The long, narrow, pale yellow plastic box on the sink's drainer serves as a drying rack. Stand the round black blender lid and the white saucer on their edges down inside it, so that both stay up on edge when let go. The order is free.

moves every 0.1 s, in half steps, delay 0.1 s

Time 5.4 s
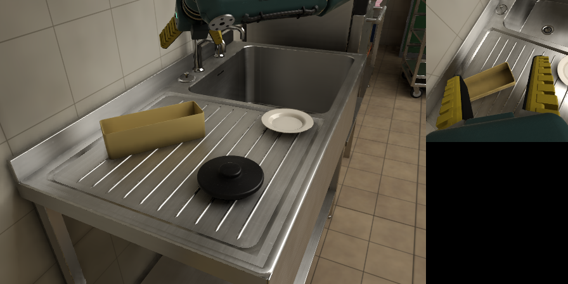C531 R484553448481568571597504522092e566516424

hold
B505500500
B518500500
B534500500
B545500500
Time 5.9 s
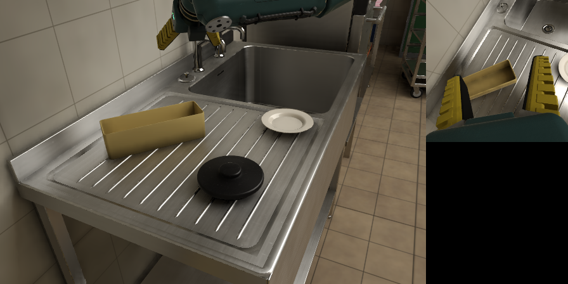C531 R482553444481568571597504522092e565516422

B547500500
B540500500
B527500500
hold
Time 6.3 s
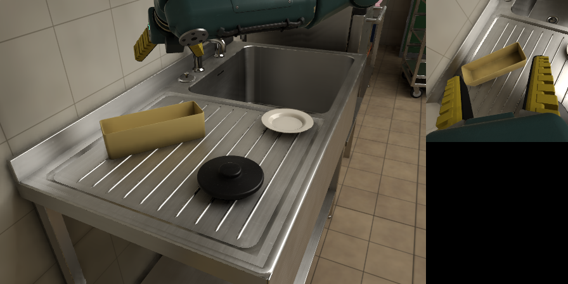C531 R473553426481568571597504522092e556516404

hold
hold
hold
hold
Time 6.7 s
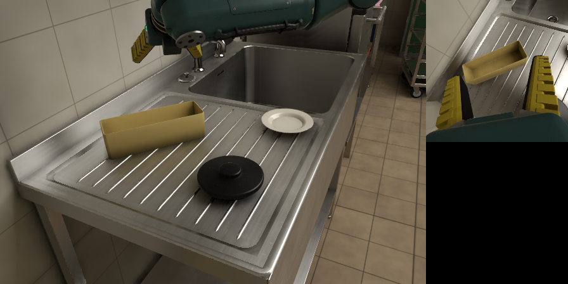C531 R472553426481568571597504522092e555516402

hold
R503502499497500501480
R511514498483502505500
R525526496467506510500
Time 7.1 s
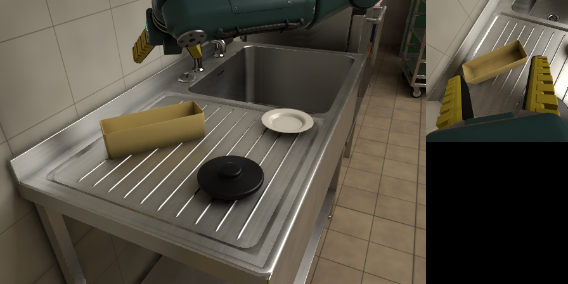C531 R473553426480570569597506522086e555516402

R534536493455508514500
R539542490450508515500
R542544489447510513500
R542542489445512513500
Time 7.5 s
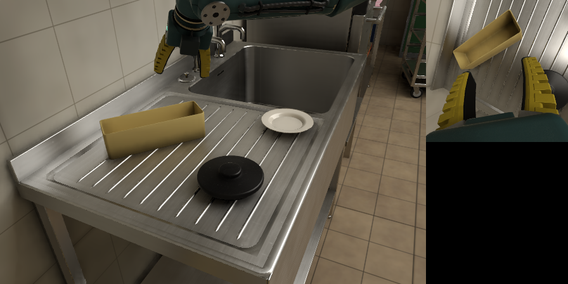C531 R481562424476587543597522511072e567513404

R542542489445512511500
R542542489444512508500
R540540488444512508500
R540540488445512506500
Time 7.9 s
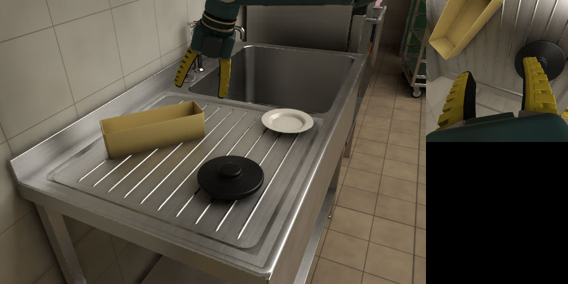C531 R490572422470595506595530490072e576509393

R540540488444512502500
R537540490444512502500
R539544490445512500500
R541548491444512497500
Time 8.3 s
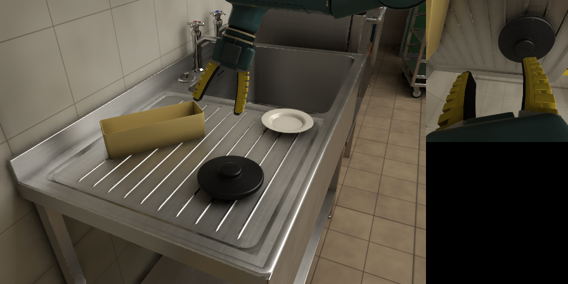C531 R499581419465589469592525469072e564512377

R541554491444510495500
R541562491445508494500
R536562494454506492500
R527556497464504494500
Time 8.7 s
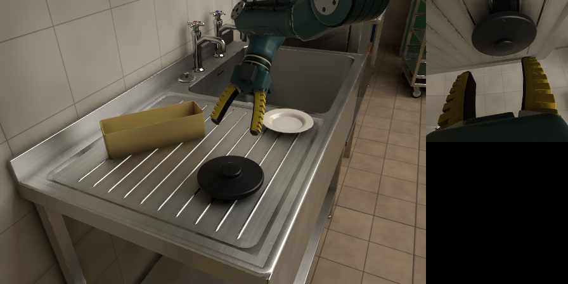C531 R507594417462569438589508455072e547519384

R517534495479502495500
hold
hold
hold
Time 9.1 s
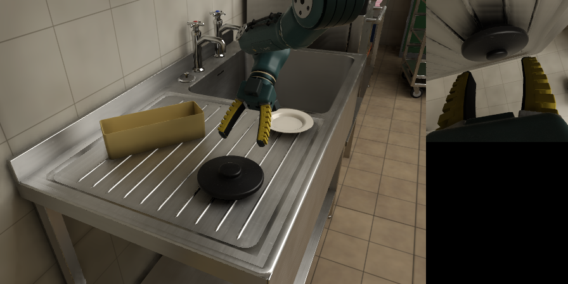C531 R510599416463561430588500453072e542522394

R489512477
R478522454502498501500
R474528440
R473530444
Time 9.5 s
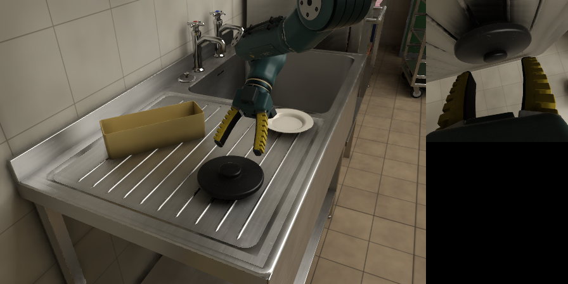C531 R507603409464562430589500454072e544522391

R480530455
R487526470
R493514489
hold
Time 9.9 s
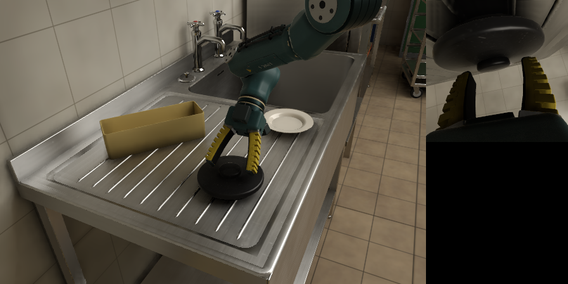C531 R503609401464562430589500454072e546523389

hold
R500500500501500498500
hold
hold
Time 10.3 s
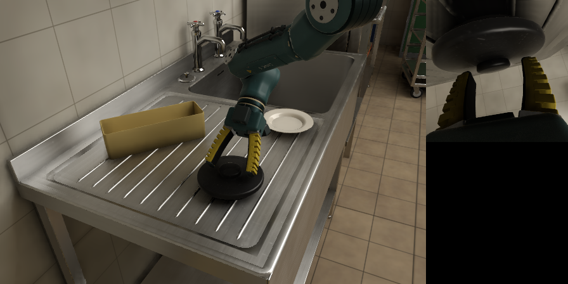C531 R503609401464562430589500454072e547523389

R500500500500500500460
R500500500500500500460
R500500500500500500460
R500500500500500500460
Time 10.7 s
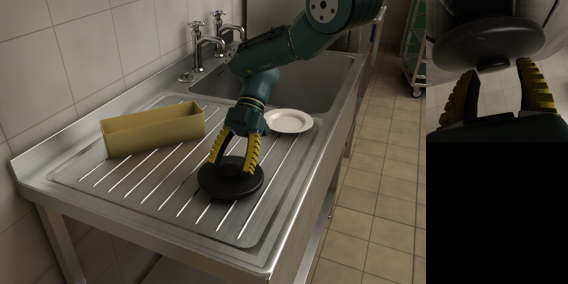C531 R503609401464562430589500454054e547523389

R500500500500500500460
R501500498500500500490
R499502497500500500490
R499502497499500502490
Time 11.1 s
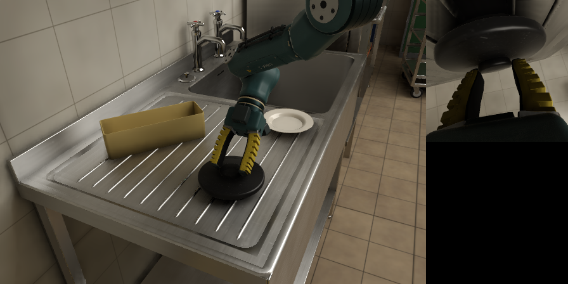C531 R503609401464562430589499454047e547523389

R500502500501500503490
hold
hold
hold
hold
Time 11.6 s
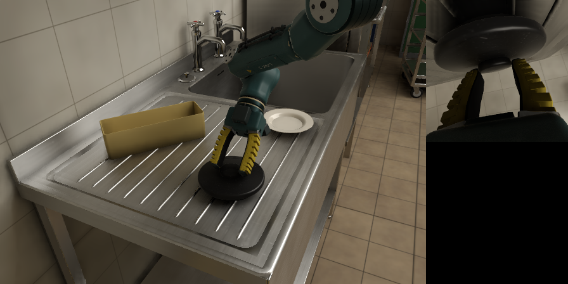C531 R503609401464562430589500454047e547523389

R497472501508498503500
R492442506517496506500
R478426514533494509500
R462422529547490512500
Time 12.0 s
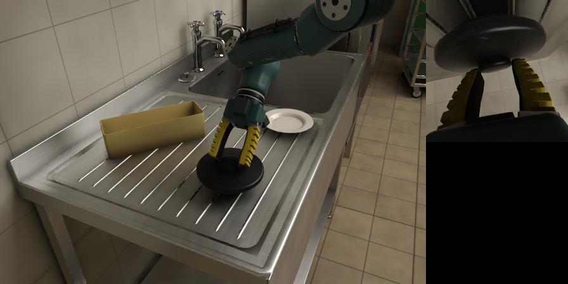C531 R502602401464566434589504455047e551520384

R451428538553486512500
R443438544555484513500
R432448548557484511500
R423458556559484508500
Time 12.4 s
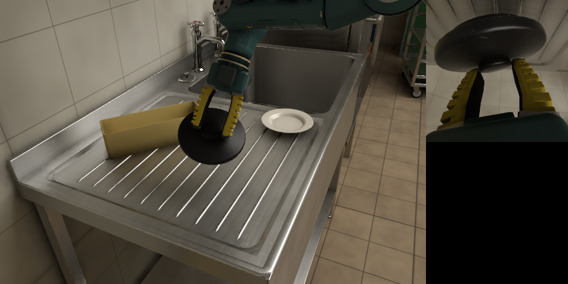C531 R492587409464585461592526471047e564514381

R415468562557482505500
R409474566556480505500
R406478569557482501500
R406480569560482498500
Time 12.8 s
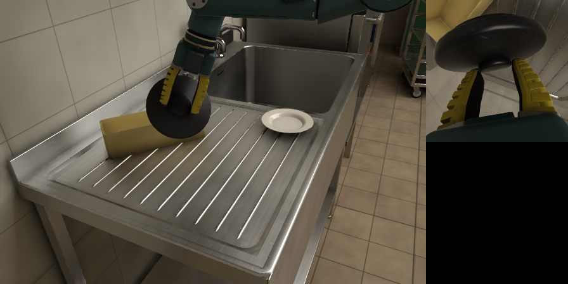C531 R474579423464593495593536499047e561516391

R408488570559482495500
R411496568557482494500
R423508558549486492500
R440518545539490492500
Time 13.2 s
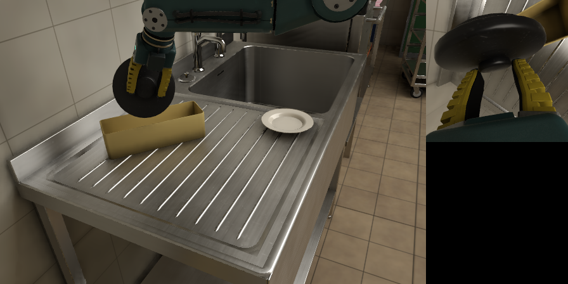C531 R454576438466589530593527526047e544520396

R467514527522494497500
R492506510509498499500
R503504503
R501502503500500500500
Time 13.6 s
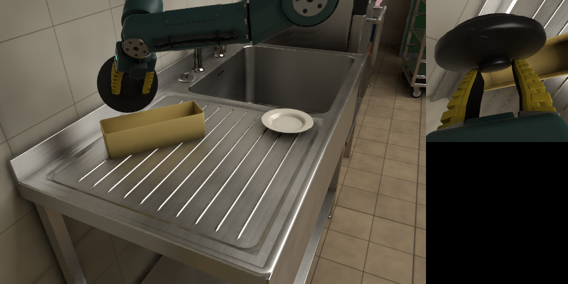C531 R446579445468584544592517535047e535521398

R501504503
R502522501
R504544501
R504556501502500501500
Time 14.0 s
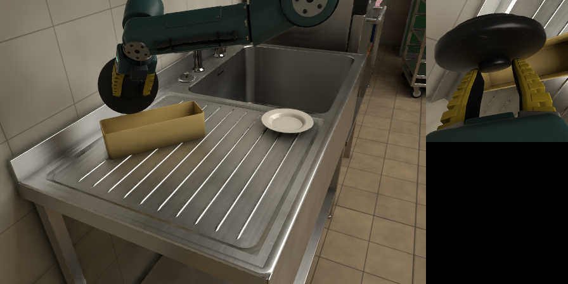C531 R446581445468584544592517535047e535521398

R502560501
R500562500
R500558500
R500546500
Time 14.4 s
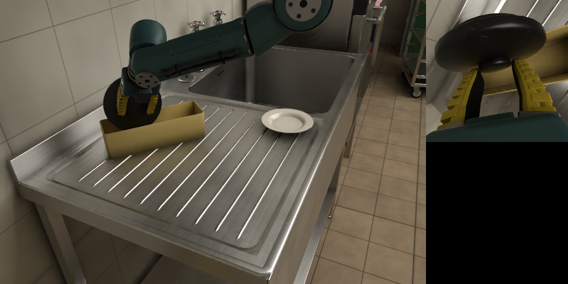C531 R446594445468583545592517535047e532523398

R502532501499500502500
R502516501
R503508499
hold
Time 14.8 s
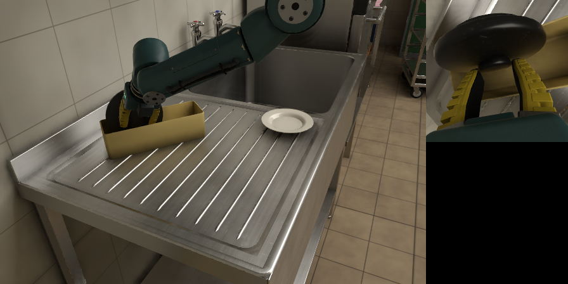C531 R446601445467583545592518535047e530524398

hold
R502506501498500499512
hold
hold
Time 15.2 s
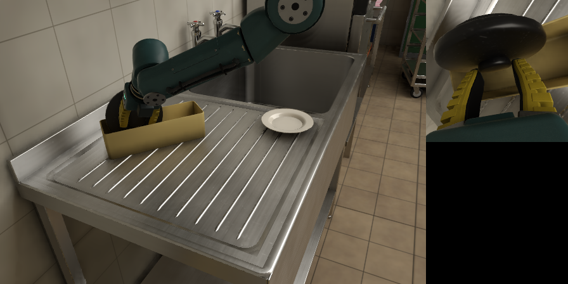C531 R446601445467583546592517535049e530524398

R500500500
hold
hold
R508474490
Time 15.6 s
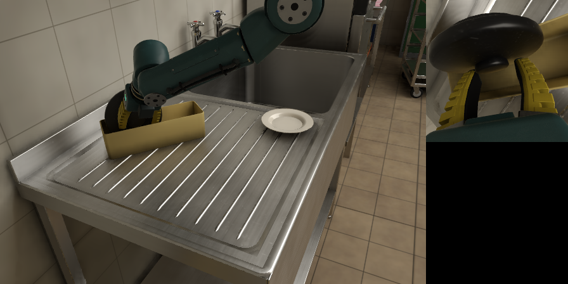C531 R446602445467583545592517535057e530524398

R517446481
R534428476499500496500
R548420478500500489500
R572428493501502479500
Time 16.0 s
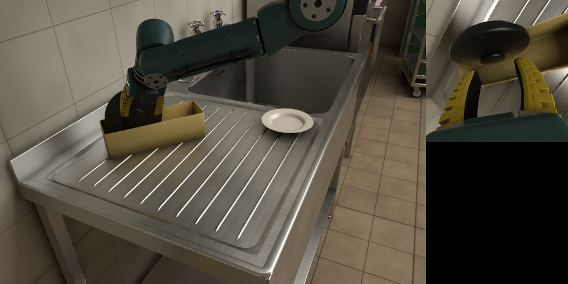C531 R452589441469584545592516535057e538523397

R592444509502502469500
R605464520501502460500
R610482524501502456500
R612500524500502451500
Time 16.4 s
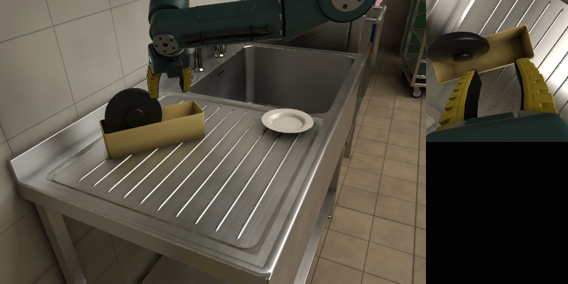C531 R472579443490589545594494534056e548520396

R614512525499502447500
R614518525499502447500
R614524525499502447500
R612532524499502449500
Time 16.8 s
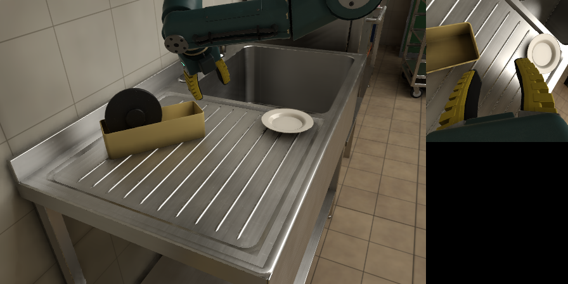C531 R497581447523587544585460534056e551519395

R608536523498502451500
R601548520497502453500
R589558518497502459500
R571558514499500468500
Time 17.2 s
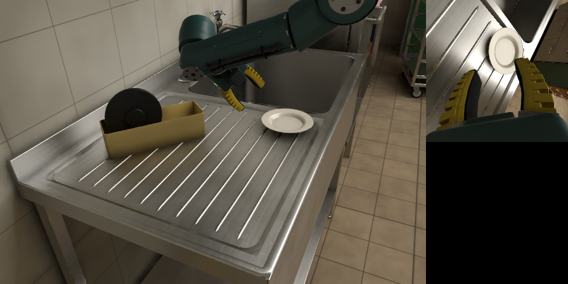C531 R520591452553574541566434535056e550520394

R554550510500500477500
R528530505500500489500
hold
R500502500500500500500
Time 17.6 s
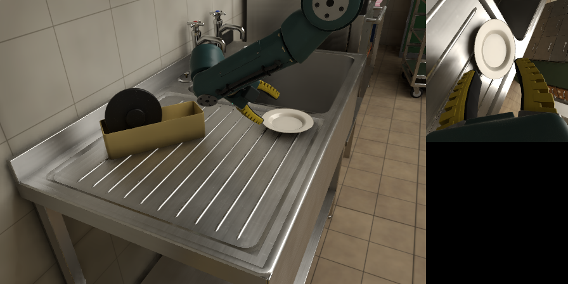C531 R529600454563567540557426535057e545523395

hold
R500500500
R502504501497500501482
R507518505491500514500
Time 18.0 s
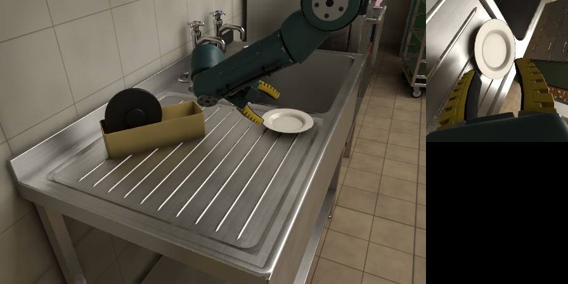C531 R529600454563567539557426535056e545523395

R512536508481500529500
R519550511474500538500
R518554515476498538500
R518548515484498528500
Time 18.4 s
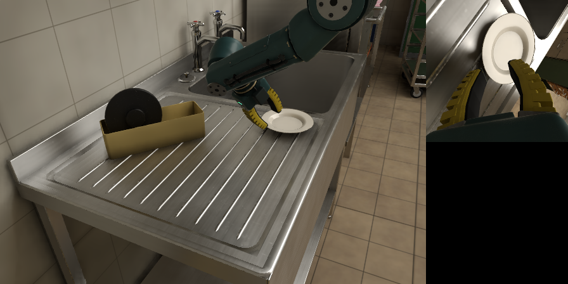C531 R533609456546584528571446545039e548522392

R519536513490500516500
R510520508497500508500
hold
hold
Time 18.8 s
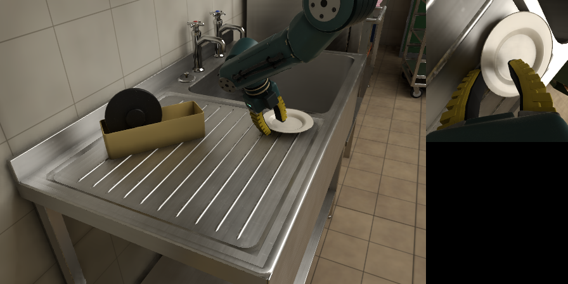C531 R535615458536591523577458548039e546523391

R503502499500500500461
hold
hold
hold
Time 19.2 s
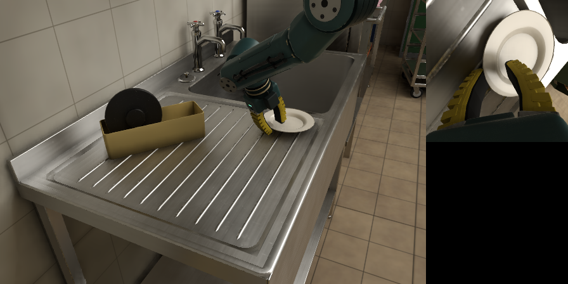C531 R536615458536591523577458548025e546523391

R498500499
hold
hold
hold
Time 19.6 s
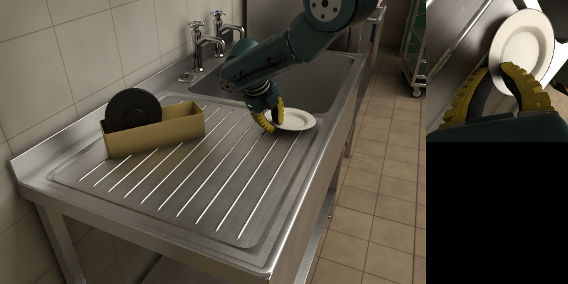C531 R536615458537590523577457548009e547523391

R500504500497498501500
hold
R500502500
R500498500499500502500
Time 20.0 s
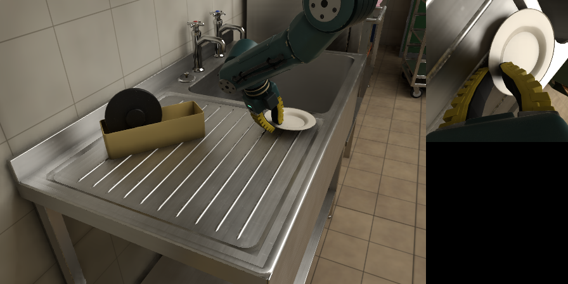C531 R536615458537590523576456548009e546523391

R500478500504500495500
R498452499511502487500
R492422497517506489500
R485398499519510494500
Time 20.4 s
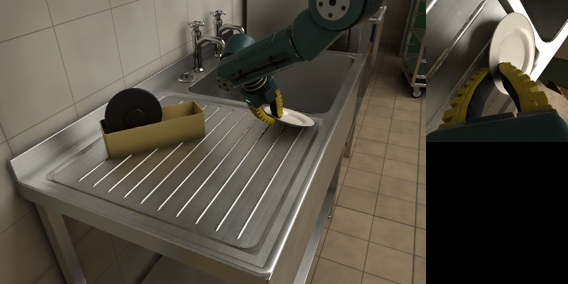C531 R535607458543586528573448544003e548522390

R483386500518512496500
R481382500519514500500
R475382498519518511500
R466388494520524522500
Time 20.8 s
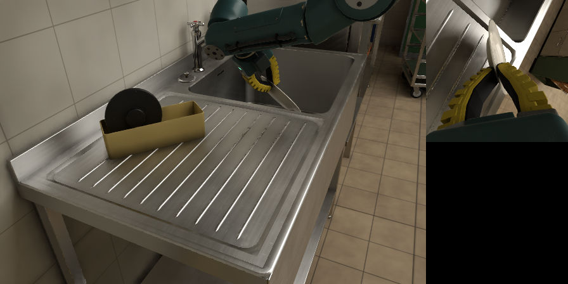C531 R531582457546581536577443529001e555517387

R458410494517530536500
R453436494513532549500
R453458494506532555500
R456472493502532556500
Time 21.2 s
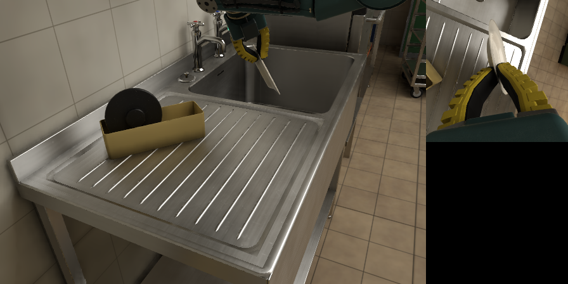C531 R522565456528588538595468504001e560513385

R456476493498530554500
R456478493494530553500
R458480494492532552500
R458480492490532552500
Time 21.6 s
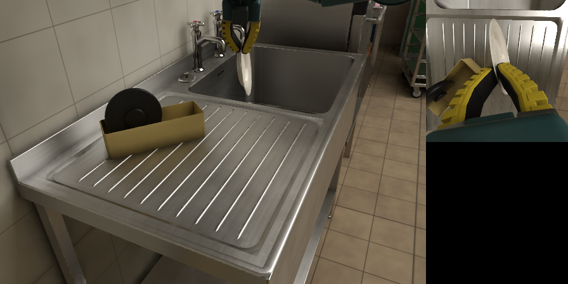C531 R512560455498595532598509480001e563511381

R456478491486532552500
R456478493482530551500
R458478494480530550500
R458478494478530550500
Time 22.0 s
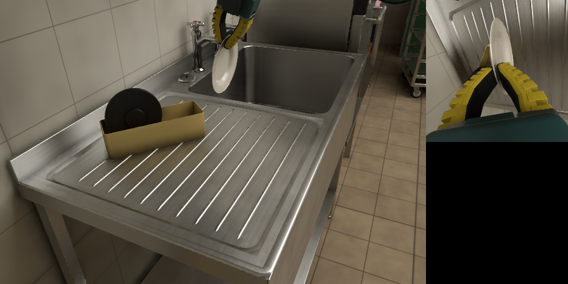C531 R502555453468591526579541455001e562510376

R458482492477528549500
R456488491473528548500
R455500491471526547500
R452516492468524548500
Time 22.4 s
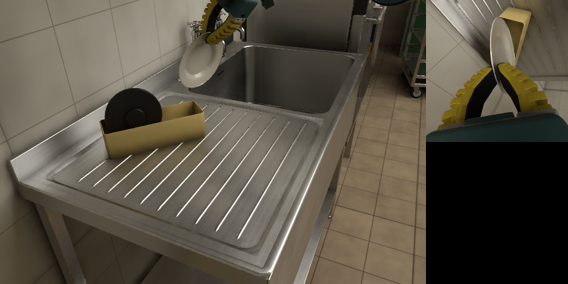C531 R493552452441578520548554431001e560510372

R452544492465522547500
R450564491466520543500
R456570491470516536500
R467564493476510528500
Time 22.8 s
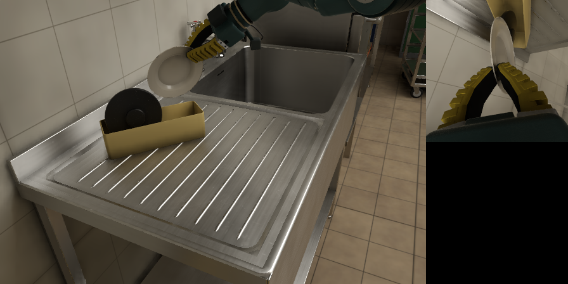C531 R481563450420558514517545412001e555513372

R482538498487504514500
R494514498
hold
R501502498500500500500
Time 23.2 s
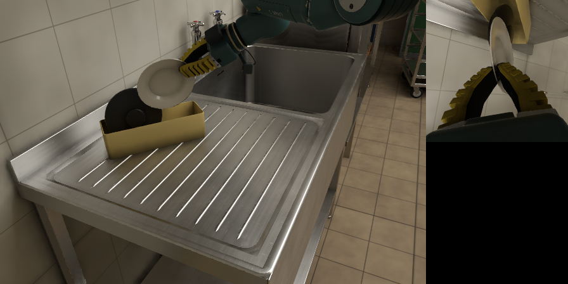C531 R478570450415551512510539408001e553516374

R500504500
R499522497
R498542495498498499500
R499556496
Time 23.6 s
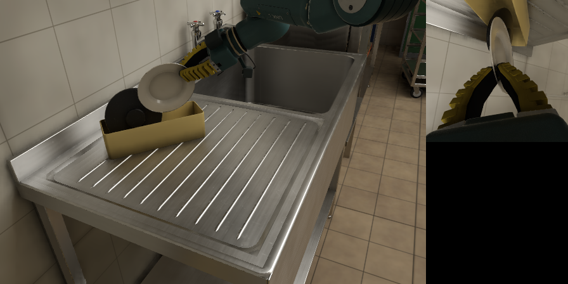C531 R478573449415551512510539408001e553517375

R501562498
R501562498
R500558500
R500546500
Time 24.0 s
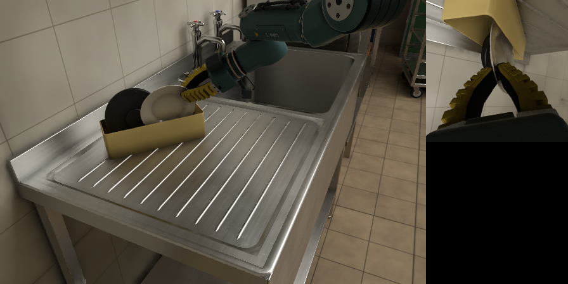C531 R478587449415551511511538408001e550520379

R500532500
R502516501
R502506501
R503504499499500497500
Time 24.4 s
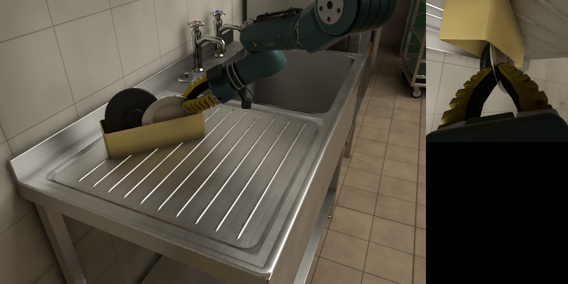C531 R477592449414550511510538408001e548522381

R501504498
hold
R501504498500500500522
hold
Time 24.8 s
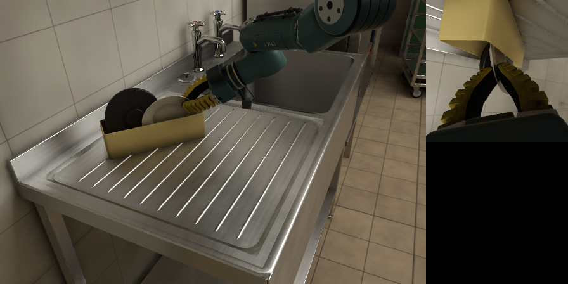C531 R478592449415551511511538408003e548522382

hold
hold
hold
hold
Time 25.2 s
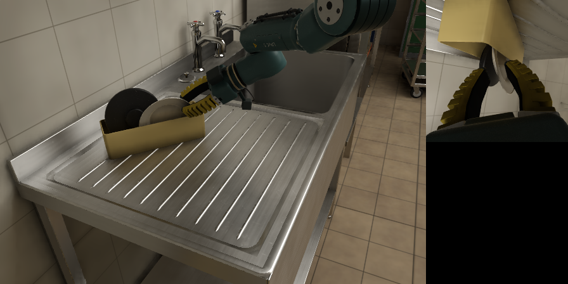C531 R478593449415551511511538408029e548522382

hold
hold
hold
R524482498500500500526
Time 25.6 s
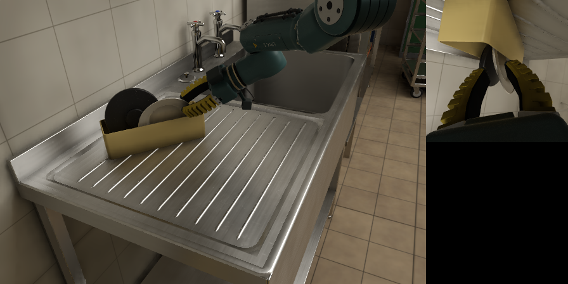C531 R478593449415551511511538408029e548522382

R548458496
R558432491
R557412494
R551416494
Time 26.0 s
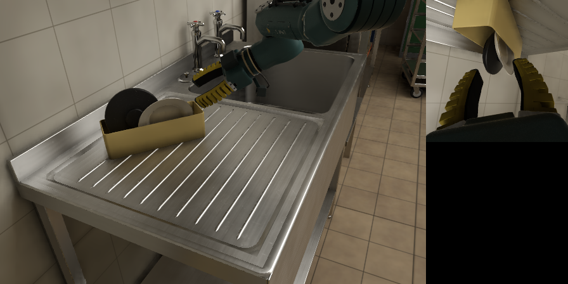C531 R488581447415551511511538408056e548519374

R537430496
R520460498
R504488499
R498498499500498500500
